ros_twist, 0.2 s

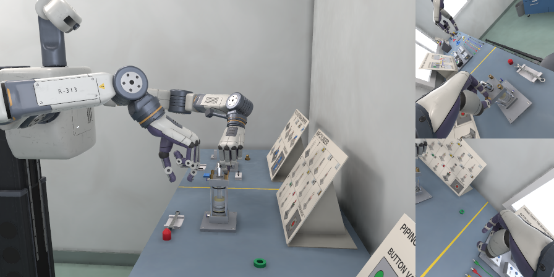R 500 -370 273, 0 0 -100, 98 17 0, 12, tips 15 28 124, 16 66 126, 7 44 74, -10 40 66, -22 39 60. L 583 21 174, 0 -1 -100, 24 97 -1, 0, tips 16 -37 124, 16 -57 125, 6 -45 63, -10 -43 56, -22 -42 51. Base. Camera 629 -1146 517, -9 98 -20, 100 9 -1

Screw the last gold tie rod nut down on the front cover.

right_twist: {linear: {x: 0.000, y: 0.000, z: 0.000}, angular: {x: 0.00, y: 0.00, z: 0.00}}
right_gripper: {position: 0.012}
right_thumb: {thumb_x: 0.000, thumb_y: 0.000, thumb_z: 0.000}
right_index: {index_x: 0.000, index_y: 0.000, index_z: 0.000}
right_middle: {middle_x: 0.000, middle_y: 0.000, middle_z: 0.000}
right_ring: {ring_x: 0.000, ring_y: 0.000, ring_z: 0.000}
right_little: {little_x: 0.000, little_y: 0.000, little_z: 0.000}
left_twist: {linear: {x: -0.002, y: 0.000, z: -0.001}, angular: {x: 0.01, y: 0.03, z: 0.09}}
left_gripper: {position: 0.000}
left_thumb: {thumb_x: -0.002, thumb_y: 0.038, thumb_z: 0.016}
left_index: {index_x: -0.006, index_y: -0.031, index_z: 0.009}
left_middle: {middle_x: 0.000, middle_y: 0.000, middle_z: 0.000}
left_ring: {ring_x: 0.000, ring_y: 0.008, ring_z: 0.002}
left_little: {little_x: 0.000, little_y: 0.000, little_z: 0.000}
cmd_vel: {linear: {x: 0.000, y: 0.000}, angular: {z: 0.00}}
